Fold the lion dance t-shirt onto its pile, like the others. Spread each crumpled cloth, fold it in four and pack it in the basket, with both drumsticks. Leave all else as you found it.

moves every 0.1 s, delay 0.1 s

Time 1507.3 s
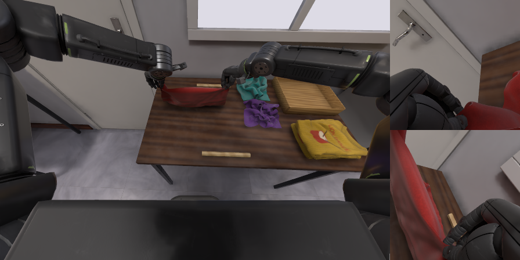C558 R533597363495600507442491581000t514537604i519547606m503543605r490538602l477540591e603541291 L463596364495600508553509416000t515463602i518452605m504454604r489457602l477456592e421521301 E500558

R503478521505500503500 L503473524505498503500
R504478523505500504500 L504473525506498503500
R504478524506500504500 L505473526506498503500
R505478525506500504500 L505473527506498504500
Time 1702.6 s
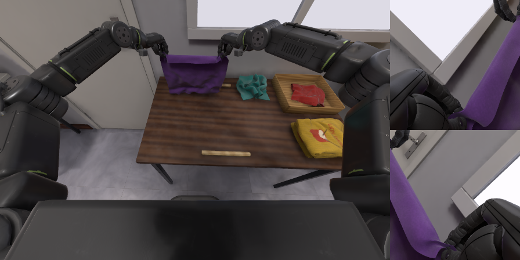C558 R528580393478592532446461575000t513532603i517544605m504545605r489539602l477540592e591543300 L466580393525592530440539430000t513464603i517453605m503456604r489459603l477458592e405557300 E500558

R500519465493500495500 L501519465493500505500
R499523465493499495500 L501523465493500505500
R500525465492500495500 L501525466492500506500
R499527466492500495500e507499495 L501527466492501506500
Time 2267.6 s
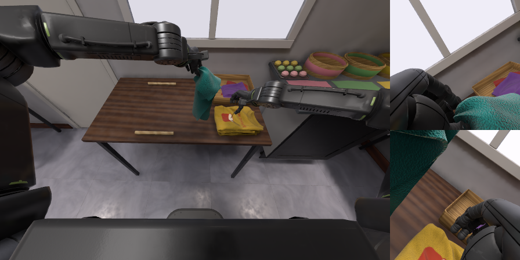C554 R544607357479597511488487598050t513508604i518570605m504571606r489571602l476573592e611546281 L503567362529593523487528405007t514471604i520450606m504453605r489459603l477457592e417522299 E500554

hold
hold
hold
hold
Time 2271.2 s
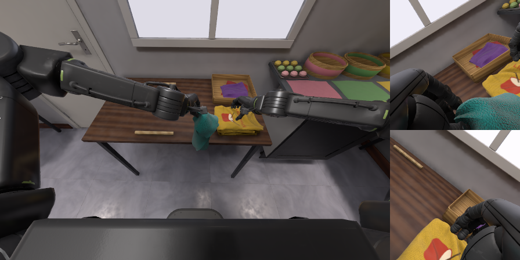C554 R544607348479597513488484598050t513508604i518570605m504571606r489571602l476573592e615548276 L501595335528595511487515402007t514472605i520451606m504453605r489459603l477457592e414532301 E500554

R498500489 L491519541501501500500e501515504
R498500490501500500500 L489518546502500500500e501514504
R498501490501500500500 L488519546504500500500e502514504
R498501490502500500500 L487520544504500499500e502516504
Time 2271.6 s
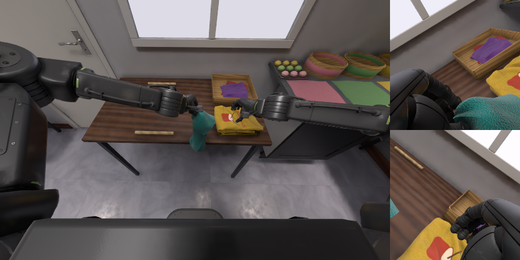C554 R544607345479597514488483598050t513508604i518570605m504571606r489571602l476573592e616549274 L499602345528596510487515402007t514472605i520451606m504453605r489459603l477458592e414537303 E500554

R497502490 L487521542505500499500
R496502490502499500500 L487522540505500499500
R495503491502499500500 L487522538505500500500
R495504491503500501500 L487523537505500500500
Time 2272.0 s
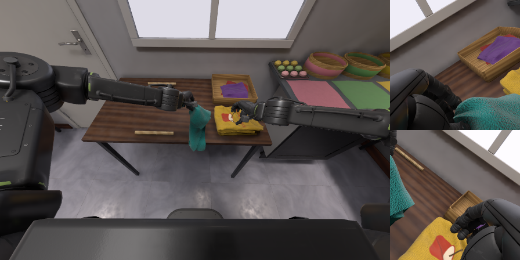C554 R543608343479596516488481597050t513508604i518570605m504571606r489571602l476573592e617550273 L496609359528595514487518403007t514472605i520451606m504453605r489459603l477458592e415542304 E500554

R495504491503500501500 L488523535505500500500
R496504491 L488524533505500499500e508523505
R495504491502500500500 L489524532505500499500e509522505
R495504492503500500500 L489524529505500499500
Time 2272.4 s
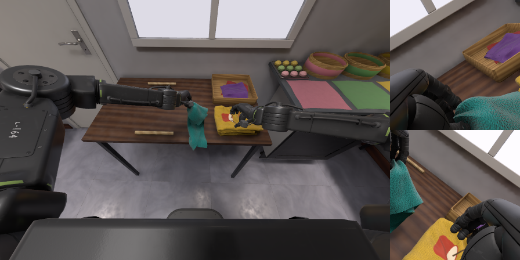C554 R542609341478596518488478597050t513508604i518570605m504571606r489571602l476573592e618552272 L493615369528594518487522403007t514472604i520451606m504453605r489459603l477458592e416549305 E500554

R495504493 L490523528
R495503493503500500500 L491522525504500499500
R495503494 L491521524505500499500
R495503494502500500500 L493520521
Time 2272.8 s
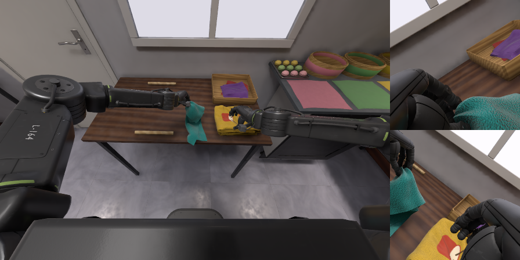C554 R541610338478595521488476596050t513508604i518570605m504571606r489571602l476573592e618553272 L490623379529593521487526404007t514471604i520450606m504453605r489459603l477458592e419555306 E500554

R495503494502500501500 L493519519505499500500
R496503495e499501502 L494518517504499500500
R497503495502500500500 L495516514504500500500i497516494
L496510509
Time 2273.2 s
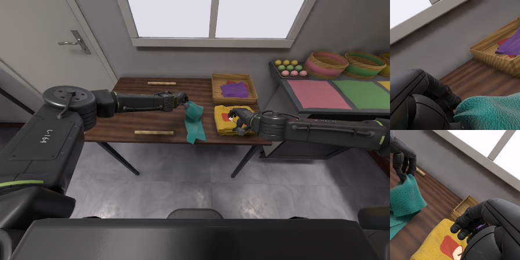C554 R539611337478595523488474596050t513508604i518570605m504571606r489571602l476573592e618554272 L488628385530592525487530405007t514471604i520450606m504453605r489459603l477458592e422562307 E500554

L497505505
hold
hold
hold
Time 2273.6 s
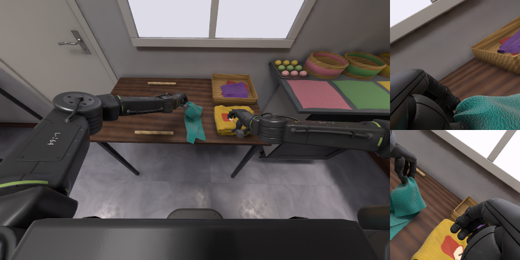C554 R539612336478594524488473595050t513508604i518570605m504571606r489571602l476573592e617555273 L487632388530592527487532406007t514471604i518450607m503453605r489459603l477458592e423565307 E500554

hold
R494501498t500503500i500498500m500499499r500497500l500497500
R487503496501500500500t500510499i500495500m500497499
R480505494502500500500t500503500i500498500m500499500r500498500
R476507492503501500500t501509499i500494500m500497500
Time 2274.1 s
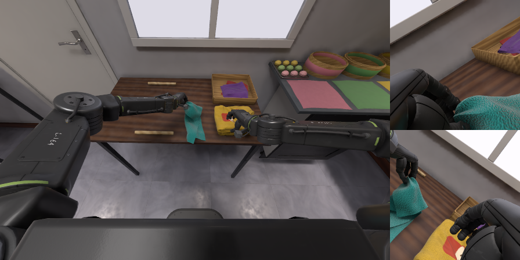C554 R537613336478594525488472595043t513513604i518567605m504569605r489568602l477570592e617555274 L487632389530591527487532406007t514471604i518450607m503453605r489459603l477458592e423566307 E500554

R473509491504501500500t500497501i500500501m500499501
R470512490504501500500m500499500
R468515490505502500500e476519527
R467517489506502499500t500498500i500501500e472522528
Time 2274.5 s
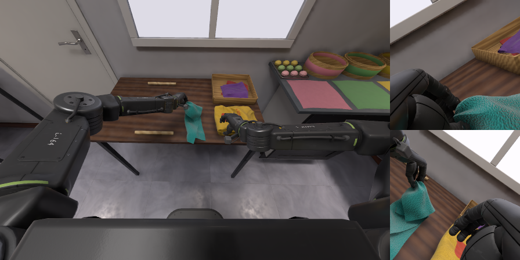C554 R529616334479593528489469594043t513512605i518567606m504567605r489568602l477570592e612559280 L487632389530592527487532406007t514471604i518450607m503453605r489459603l477458592e423566307 E500554

R467518489506503499500e468524528
R467520488507503499500e466527526
R470519488507504499500
R472518488507504499500e469533516
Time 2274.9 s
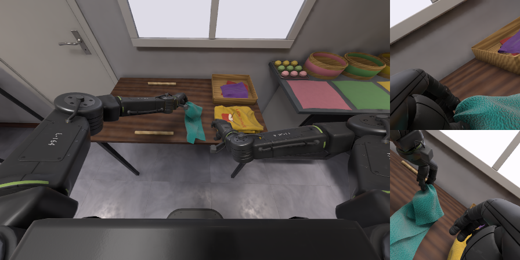C554 R521621332480592534491464593044t513511605i518567606m504567605r489568602l477570592e604566288 L487633389530591527487532406007t514471604i518450607m503453605r489459603l477458592e424566307 E500554

R473517488506504499500e478561493
R475517489506504499500e482592464
R480519490506505498500e482603445
R485521491507506497500e478593441
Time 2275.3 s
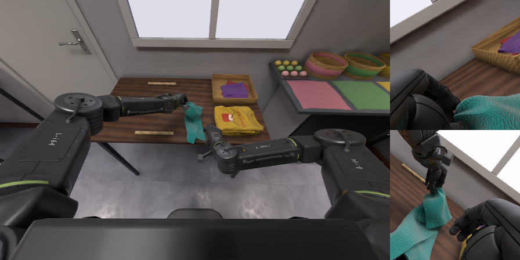C554 R511627328483590541494458590044t513511605i518568606m504567605r489568602l477570592e596582289 L487633388530591527487532406007t514471604i518450607m503453605r489459603l477458592e424566306 E500554

R487524492508507497500e473572449
R484528492509507497500e470555460
R482530493510505497500e470542467
R482530494510503498500e472534471
